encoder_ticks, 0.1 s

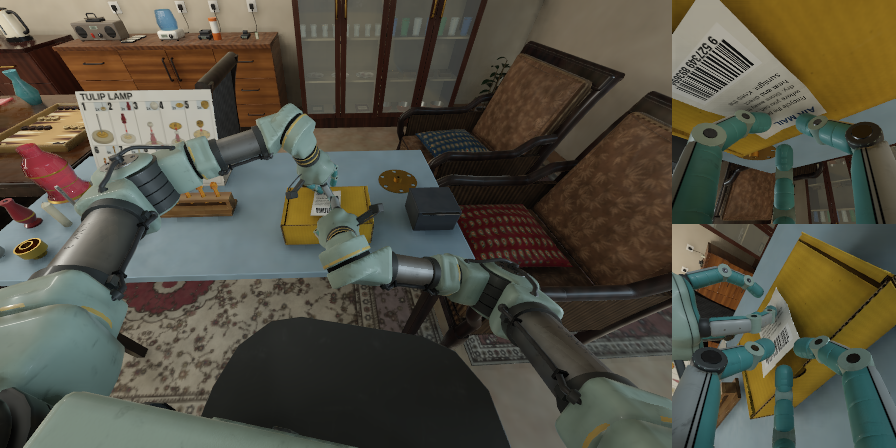R joints 57 8 -80 118 40 -118 -69, 512 79 112, 86 24 -45, -43 -14 -89, 22, tips 0 -19 146, 16 10 147, -17 9 146. L joints 80 31 -79 88 -135 87 121, 625 116 99, 37 -20 -90, 3 98 -21, 28, tips 0 21 146, 19 -11 146, -20 -11 147. Torso joints 264. Base. Head 9 47. Camera 86 3 543, 67 11 -73, 16 -99 -1
2701,2140,1142,3395,2502,703,1262,22,0,-19,146,16,10,147,-17,9,146,2962,2406,1152,3046,515,3039,3429,28,0,21,146,19,-11,146,-20,-11,147,264,0,0,2048,2152,2588

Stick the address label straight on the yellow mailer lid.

2782,2274,1145,3423,2568,936,1107,21,0,-19,146,16,10,147,-17,9,146,2944,2404,1149,3038,515,3030,3431,51,0,39,151,33,-20,151,-20,-11,147,263,0,0,2048,2151,2588
